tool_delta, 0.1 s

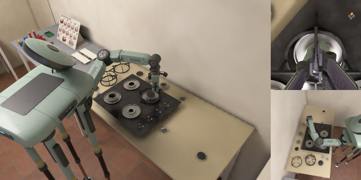R 63 1030 1158, 0 100 1, -2 1 -100, 4. Base. Camera 1972, -5 66 75, 100 8 0

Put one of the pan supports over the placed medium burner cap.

R501503502500500500496
